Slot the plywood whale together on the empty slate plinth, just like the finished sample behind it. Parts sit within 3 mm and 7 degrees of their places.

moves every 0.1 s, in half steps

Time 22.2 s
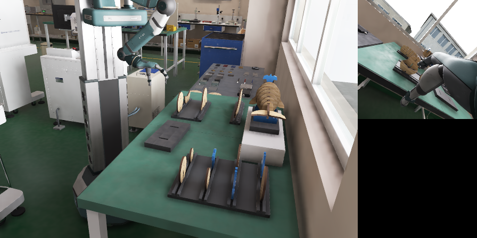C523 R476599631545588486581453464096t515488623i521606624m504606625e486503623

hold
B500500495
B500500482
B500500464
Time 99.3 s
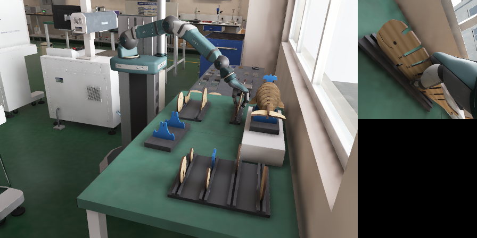C523 R582619589493597476596500471005t515537625i521557625m504556626e493528653

Rt500505500i500495500m500494500
Rt500500499i500495500m500500499
Rt500500499
Rt500508498i500498499m501497499
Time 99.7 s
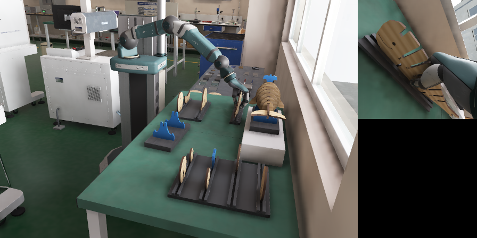C523 R582619589493597476596500471004t515536625i521554626m504556625e493528653

Rt501513497i500496498m501495499
hold
Ri499495498
R500498500m500495498
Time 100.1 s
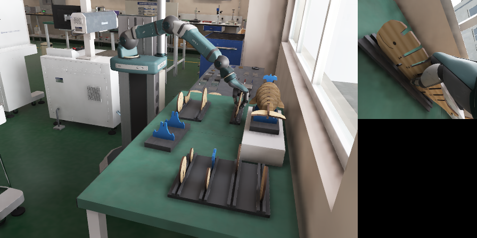C523 R582619589493597476596500471002t515538625i521555626m504555626e493528653

R500486500
R500468500
R500440500
R498418502
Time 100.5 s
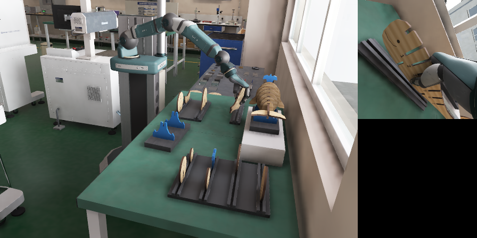C523 R582613589493597476596500471002t516539625i521556626m504554626e492524654

R491402513
R483402528500498500500
R466428555500496502500
R452460573500494502500
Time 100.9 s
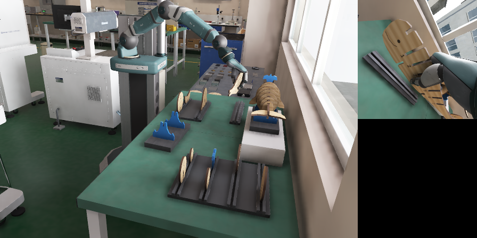C523 R577594597493597475596500473002t516539625i521556626m504554626e486510659

R453484569
R464494553502496500500
R481500530
R493500513
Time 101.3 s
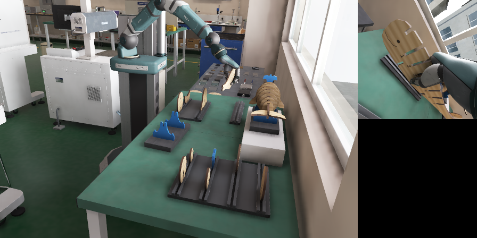C523 R571593607494597475597500475002t516539625i521556626m504554626e480499666

hold
hold
hold
B502500499
B508500498
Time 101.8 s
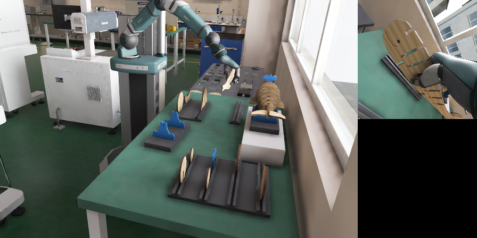C523 R571593607493597476597500475002t516539625i521556626m504554626e480499665

R498500498500500500500 B518500496
B528500496
Rt500509497m500495497 B537500497
B546500496
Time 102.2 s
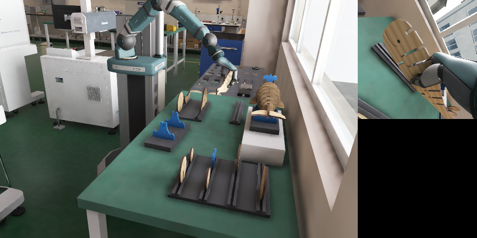C523 R564593592493597476596500472002t516539625i521556626m504554626e476499654

B553501493
B560501490
B565500486
B569500483
